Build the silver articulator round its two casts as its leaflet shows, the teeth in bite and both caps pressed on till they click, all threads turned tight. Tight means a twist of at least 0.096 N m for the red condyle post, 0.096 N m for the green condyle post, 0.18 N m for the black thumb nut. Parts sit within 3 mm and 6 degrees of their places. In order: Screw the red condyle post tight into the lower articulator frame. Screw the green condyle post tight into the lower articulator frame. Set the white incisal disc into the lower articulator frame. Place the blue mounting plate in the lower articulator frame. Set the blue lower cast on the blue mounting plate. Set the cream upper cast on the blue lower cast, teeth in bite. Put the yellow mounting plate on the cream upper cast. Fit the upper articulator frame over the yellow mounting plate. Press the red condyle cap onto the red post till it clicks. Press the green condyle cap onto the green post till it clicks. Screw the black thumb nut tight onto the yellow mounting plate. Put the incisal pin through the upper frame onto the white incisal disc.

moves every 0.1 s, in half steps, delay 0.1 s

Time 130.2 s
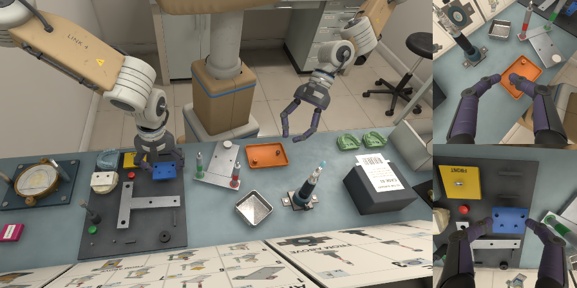C550 R468646347500600501599500514057t500471646i500544646e424543345 L555634367461574445418500558012t500515646i500486647e620568447

R579480577497516500500e574522488
R590488560497522500500e592528493
R597498538499526499500e599528500
R604508517499530499500
R602514500501530499500
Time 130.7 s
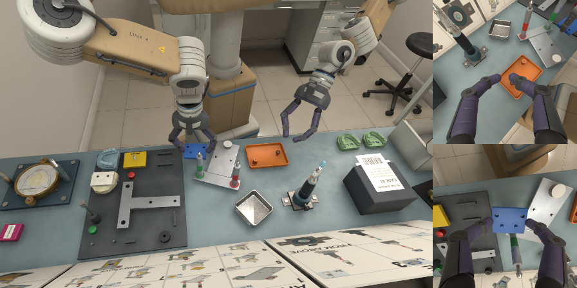C550 R490644362501600499600499496057t500471646i500544646e443549344 L556634367461574445418500558012t500515646i500486647e620568447

R585518494501528499500
R560518493501524499500
R533514497501516499500
R514508498501508499500
R503504500
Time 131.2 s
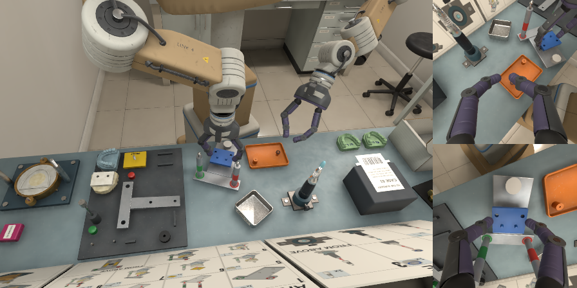C550 R507649360501600501597499475057t500471646i500544646e460554347 L556634367461574445418500558012t500515646i500486647e620568447

hold
R499498501499500499500
hold
hold
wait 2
R497498500
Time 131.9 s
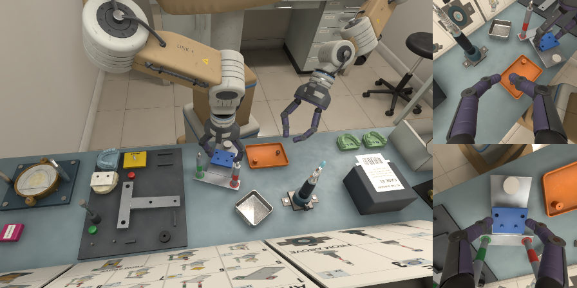C550 R507650360502600500597499475057t500471646i500544646e460554347 L556634367461574445418500558012t500515646i500486647e620568447

hold
R496496501
hold
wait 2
R500498500
R500500500499502501500
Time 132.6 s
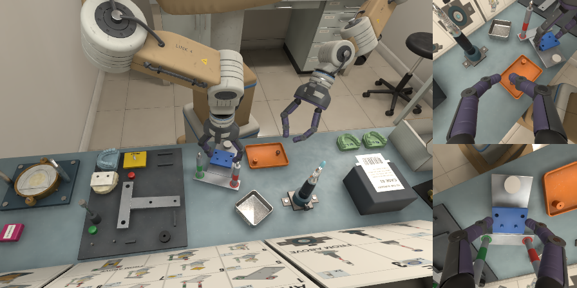C550 R506650360502600500597499475057t500471646i500544646e460554347 L556634367461574445418500558012t500515646i500486647e620568447

R499502501
R500504503499500501500
R500506503
R500508503499500501500
R499506501
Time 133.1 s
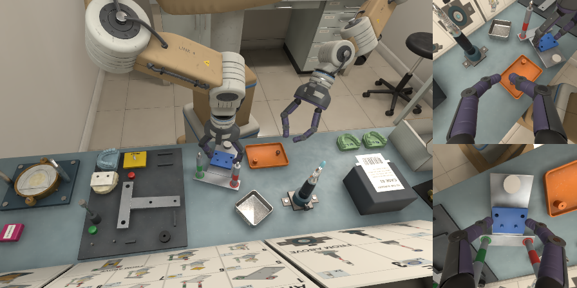C550 R507651360500600499597499474057t500471646i500544646e461555348 L556634367461574445418500558012t500515646i500486647e620568447

R499504501
hold
hold
hold
Rt500505499i500492500
